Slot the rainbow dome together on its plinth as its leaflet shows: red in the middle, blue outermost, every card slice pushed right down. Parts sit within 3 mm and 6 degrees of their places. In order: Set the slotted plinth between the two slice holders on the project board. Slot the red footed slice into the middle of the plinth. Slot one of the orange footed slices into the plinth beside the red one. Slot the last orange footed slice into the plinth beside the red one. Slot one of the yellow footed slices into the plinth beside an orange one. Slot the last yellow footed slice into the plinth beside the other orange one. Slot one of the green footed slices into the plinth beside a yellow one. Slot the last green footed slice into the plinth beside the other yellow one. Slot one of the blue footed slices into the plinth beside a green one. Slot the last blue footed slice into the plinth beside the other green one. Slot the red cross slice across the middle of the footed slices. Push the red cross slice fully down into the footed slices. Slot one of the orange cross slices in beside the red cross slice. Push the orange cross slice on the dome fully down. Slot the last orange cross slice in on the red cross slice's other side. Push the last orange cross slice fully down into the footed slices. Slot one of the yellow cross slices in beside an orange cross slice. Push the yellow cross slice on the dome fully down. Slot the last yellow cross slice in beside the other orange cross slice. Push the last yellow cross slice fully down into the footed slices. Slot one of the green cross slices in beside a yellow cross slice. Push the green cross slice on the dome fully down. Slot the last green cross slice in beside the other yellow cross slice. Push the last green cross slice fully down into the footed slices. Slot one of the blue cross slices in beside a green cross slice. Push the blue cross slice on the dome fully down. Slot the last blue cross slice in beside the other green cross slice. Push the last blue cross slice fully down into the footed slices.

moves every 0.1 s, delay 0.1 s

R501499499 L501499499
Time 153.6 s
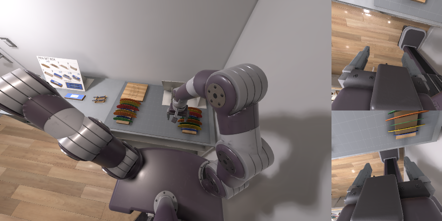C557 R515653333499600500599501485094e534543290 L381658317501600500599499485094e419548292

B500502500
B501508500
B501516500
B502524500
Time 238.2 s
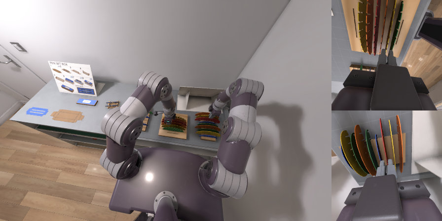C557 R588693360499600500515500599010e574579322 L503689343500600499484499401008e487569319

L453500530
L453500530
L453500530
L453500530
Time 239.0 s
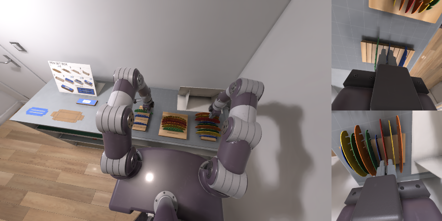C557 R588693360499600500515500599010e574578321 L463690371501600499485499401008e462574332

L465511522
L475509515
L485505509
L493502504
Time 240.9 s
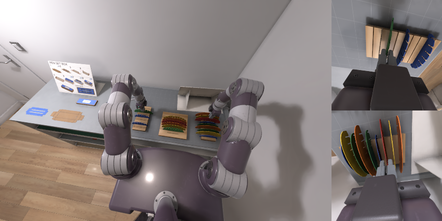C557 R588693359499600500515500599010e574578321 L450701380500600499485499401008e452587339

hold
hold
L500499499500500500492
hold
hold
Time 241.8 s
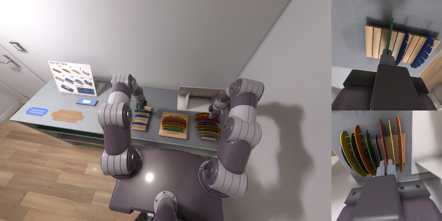C557 R588693359499600500515500599010e574578321 L450700380500600499485499401001e452587339

L517479497
L530479494
L540481492
L547485490
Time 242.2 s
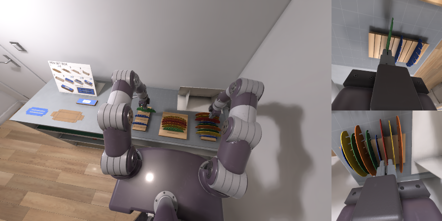C557 R588693360500600500515500599010e574578321 L459691379500600500485500401001e456580336

L550489489
L551493488
L551497487500501499500
L551499486
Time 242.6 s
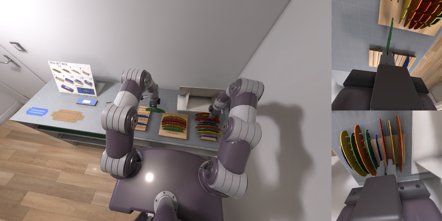C557 R588693360499600500515500599010e574578321 L480687374499600500485499401001e469575333

L551500486
L551501487
L551503488
L549505490
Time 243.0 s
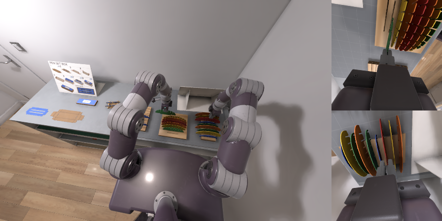C557 R588693360499600500515500599010e574578321 L501688369499600500484500401001e481576329

L543506492
L533510494
L518515496
L506516498
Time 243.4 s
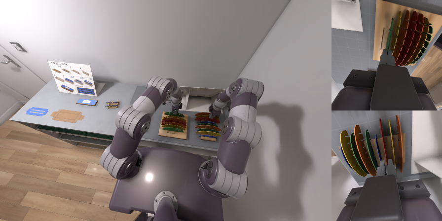C557 R588693360499600500515500599010e574578321 L517692366499600499484499401001e492581327

L500511499
L499506499
hold
hold
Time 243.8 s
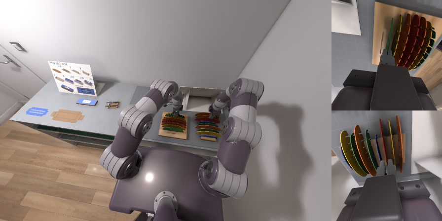C557 R588693360499600500515500599010e574578321 L518696366500600499484499401001e494585328

hold
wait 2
L498499500
hold
L498499499
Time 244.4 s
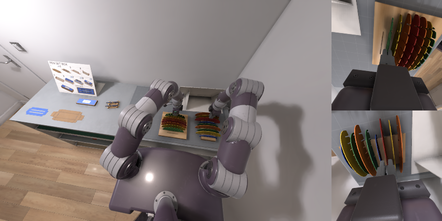C557 R588693360499600500515500599010e574578321 L518696366500600499484499401001e494585328

hold
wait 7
L499501499
L500503499
L500504499
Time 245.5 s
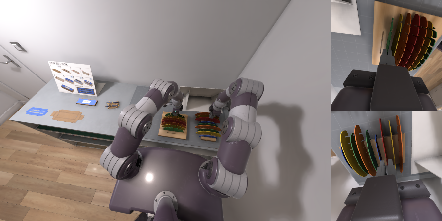C557 R588693360499600500515500599010e574578321 L518697366500600499484499401001e494586328

L499504499
L499504499
L499505499
L499505499
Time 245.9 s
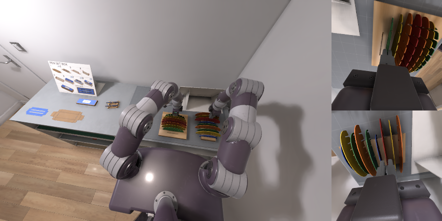C557 R588693360499600500515500599010e574578321 L518699366500600499484499401001e494587328

L499504499
hold
hold
hold
